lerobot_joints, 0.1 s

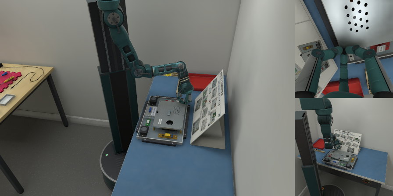R joints -84 11 80 -38 -78 -106, 186 378 70, -1 1 -100, -97 -23 1, 8, tips 0 -12 152, 12 7 151, -10 6 151. Torso joints 825. Base. Camera 1258 -176 1043, -76 21 -62, 30 95 -5
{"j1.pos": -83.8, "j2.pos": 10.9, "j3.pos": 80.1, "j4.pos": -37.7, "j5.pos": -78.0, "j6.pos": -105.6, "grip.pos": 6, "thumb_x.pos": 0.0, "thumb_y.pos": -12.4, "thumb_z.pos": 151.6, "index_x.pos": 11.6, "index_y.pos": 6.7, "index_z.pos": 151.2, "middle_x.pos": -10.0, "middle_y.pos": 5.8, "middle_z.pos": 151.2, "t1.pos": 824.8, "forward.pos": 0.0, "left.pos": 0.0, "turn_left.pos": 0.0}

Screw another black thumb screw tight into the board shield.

{"j1.pos": -84.1, "j2.pos": 18.2, "j3.pos": 69.6, "j4.pos": -39.0, "j5.pos": -95.6, "j6.pos": -79.4, "grip.pos": 0, "thumb_x.pos": 0.0, "thumb_y.pos": -1.7, "thumb_z.pos": 146.1, "index_x.pos": -2.5, "index_y.pos": -1.0, "index_z.pos": 143.0, "middle_x.pos": 2.0, "middle_y.pos": -1.2, "middle_z.pos": 143.2, "t1.pos": 824.9, "forward.pos": 0.0, "left.pos": 0.0, "turn_left.pos": 0.0}
